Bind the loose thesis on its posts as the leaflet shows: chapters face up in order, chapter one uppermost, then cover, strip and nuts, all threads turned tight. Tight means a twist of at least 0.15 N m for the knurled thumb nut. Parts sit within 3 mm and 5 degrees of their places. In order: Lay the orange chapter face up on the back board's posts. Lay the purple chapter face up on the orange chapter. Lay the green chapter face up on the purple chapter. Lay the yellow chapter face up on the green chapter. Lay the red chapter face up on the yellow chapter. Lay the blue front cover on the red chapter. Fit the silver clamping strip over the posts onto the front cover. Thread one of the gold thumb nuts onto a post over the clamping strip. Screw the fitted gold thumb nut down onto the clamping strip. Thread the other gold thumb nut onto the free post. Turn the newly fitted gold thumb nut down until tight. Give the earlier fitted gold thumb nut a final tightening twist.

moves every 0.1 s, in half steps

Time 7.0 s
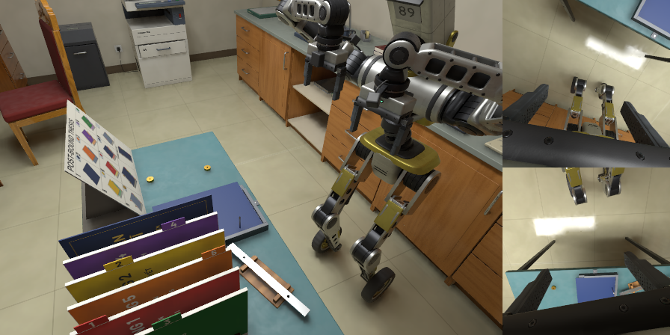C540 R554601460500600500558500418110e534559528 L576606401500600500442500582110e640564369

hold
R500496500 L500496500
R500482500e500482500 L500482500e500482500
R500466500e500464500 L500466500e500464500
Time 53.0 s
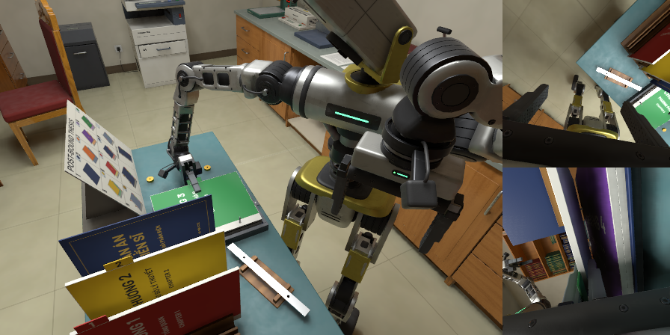C540 R459673422544514412494599513007e455596473 L546585316500600500416500554110e617543311

R500500500500500500500
hold
hold
hold
R500498500500500500523
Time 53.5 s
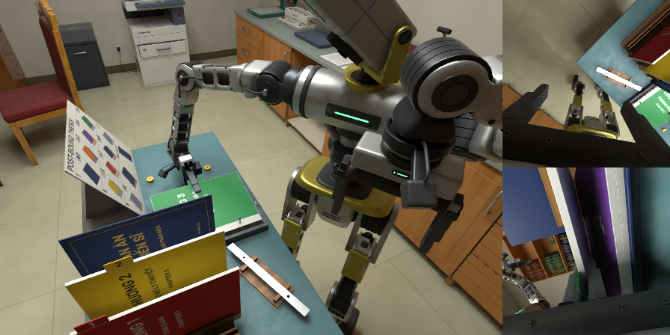C540 R459673422544515412494599514007e455596473 L546585316500600500416500554110e617543311

hold
hold
hold
hold
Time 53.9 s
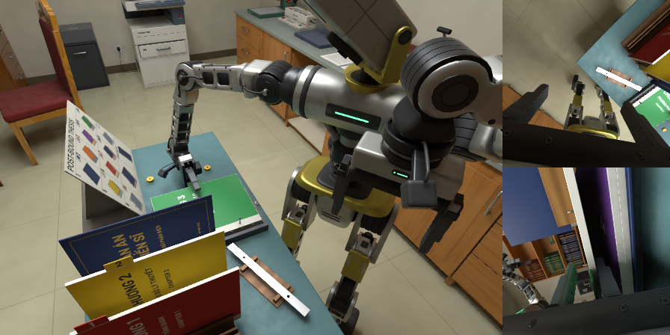C540 R459673422544515412493599514030e455595473 L546585316500600500416500554110e617543311

hold
R496500509507500504500
R489502524522500511500
R479500545534500515500
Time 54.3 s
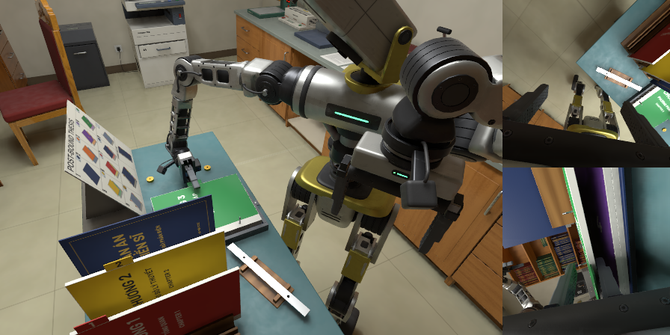C540 R457673425543527414489596524030e454591473 L546585316500600500416500554110e617543311

R469500563537500518500
R466488558530496512500
R471466535516492501500e500456498
R477438493500486490500e502468500
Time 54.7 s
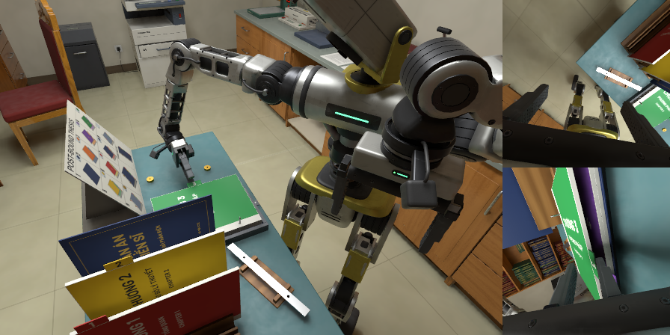C540 R451668434545543422482590540030e454579473 L546585316500600500416500554110e617543311

R484410448488478477500e502480500
R492398419482474470500
R494394407480474469500
R495396405481476472500
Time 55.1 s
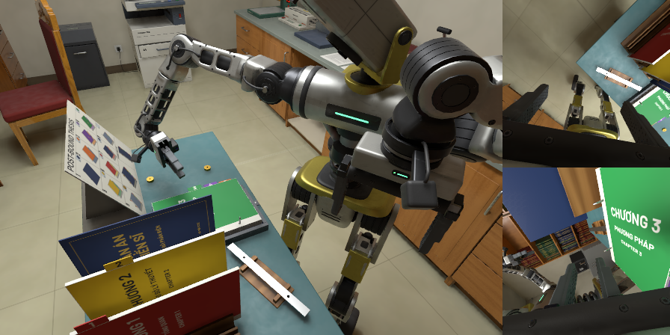C540 R449646417566522428495597525030e454576472 L546585316500600500416500554110e616544311

R493400403483478472500
R494402399485482475500
R496406397488484477500
R498408396491484482500
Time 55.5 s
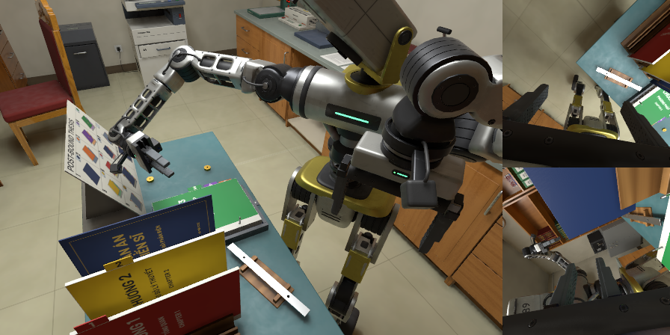C540 R448625395578503437510598516030e452585471 L546585316500600500416500554110e616543311

R497414391495486487500
R498420389500488492500
R502426390505490497500
R504434391512490502500e479536412
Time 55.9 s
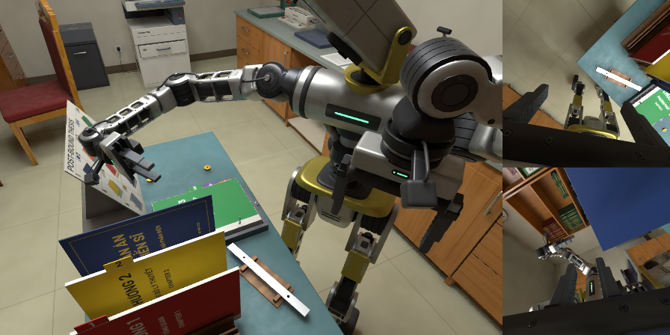C540 R448608372584500445512598518030e449600459 L546585316500600500416500554110e616543311

R507446393520492510500
R510460398528494522500
R511474402536496532500
R511486413541498539500
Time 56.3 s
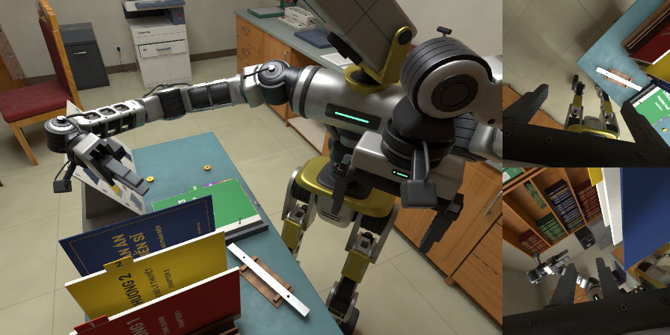C540 R450600350584527453493591540030e445600437 L546585316500600500416500554110e616543311

R511498427545500542500
R509508443544504545500
R509514455542506547500
R507518465540508547500
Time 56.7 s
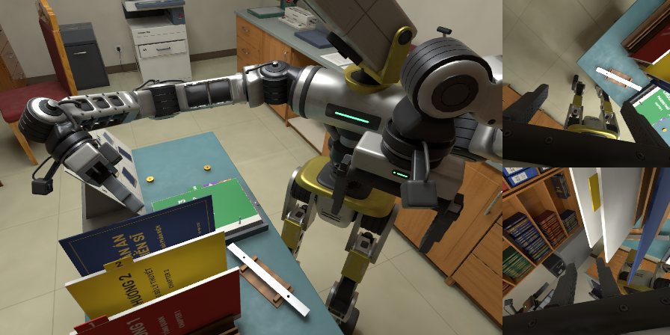C540 R452602338567566466468567567030e444590420 L546585316500600500416500554110e616543311

R506520471539508549500
R505522475537510550500
R504522478535512550500
R501524484533512549500
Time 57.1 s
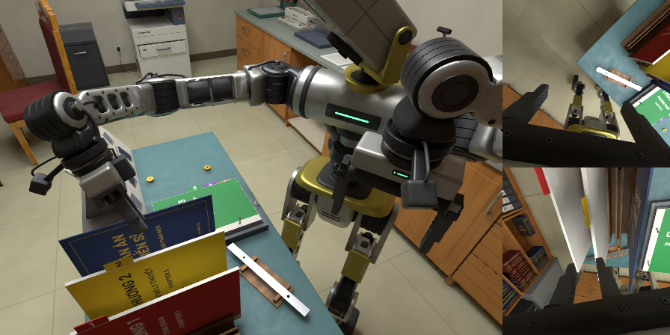C540 R453606333536592484456532584030e447581410 L546585316500600500416500554110e616543311

R502522488531512549500
R502520490526510544500
R502516492519508536500e516468473
R501510496511506525500e510472482
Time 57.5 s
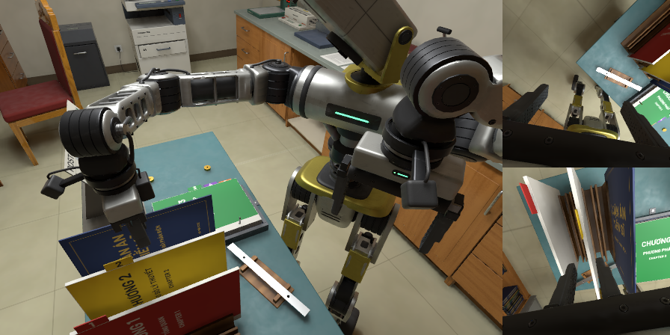C540 R453610331505600500457502590030e450575401 L546585316500600500416500554110e616543311

Re504488493
R500502502502500502500
hold
hold
hold
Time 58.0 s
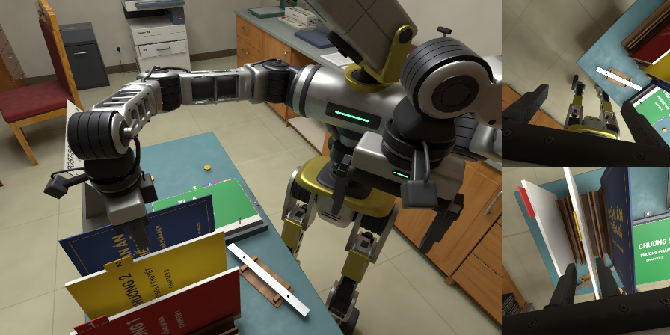C540 R453611331503600501457500590030e451574401 L546585316500600500416500554110e617543311

hold
R500502500500500498500
hold
hold
hold
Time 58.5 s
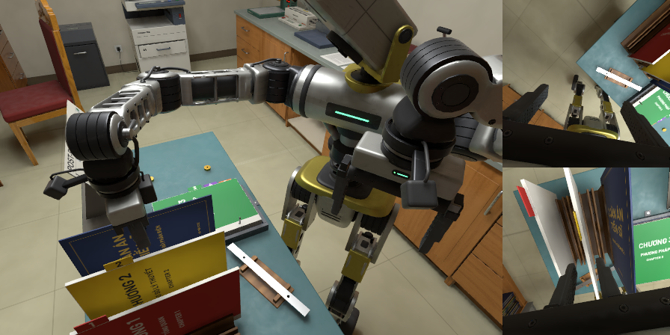C540 R453611331503600501457500590030e451574401 L546585316500600500416500554110e617543311

R502532500500502500500
R500564502
R498584502
R498586502
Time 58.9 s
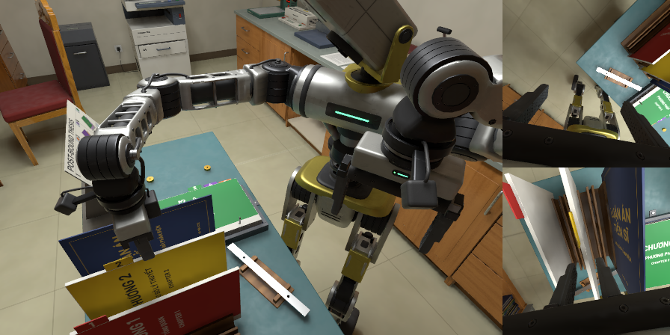C540 R453622331503600501458500591030e450579402 L546585316500600500416500554110e617543311

R500578500
R500560500
R500534500
hold
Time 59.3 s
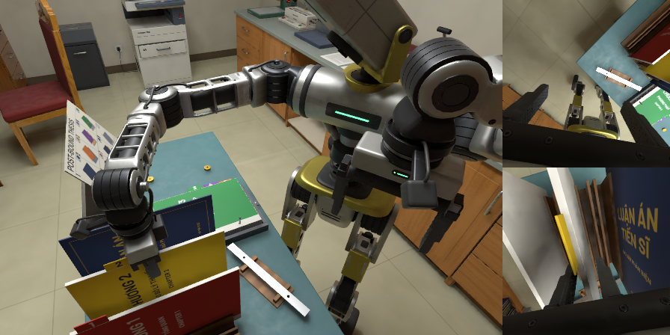C540 R453635331504600502458500591030e449585403 L546585316500600500416500554110e617543311

R500500500
hold
R500500500500500500470
hold
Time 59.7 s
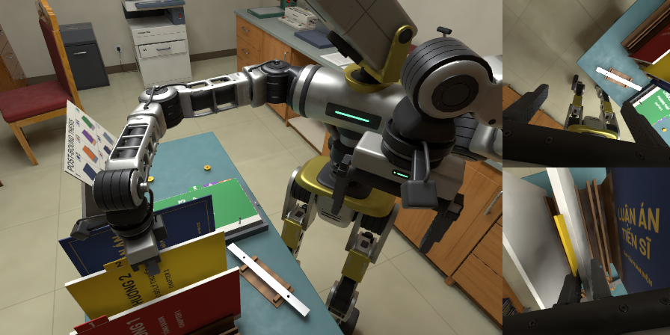C540 R453635331503600501458500591006e449585403 L546585316500600500416500554110e617543311

hold
hold
R500494500
R500466500
R500430500
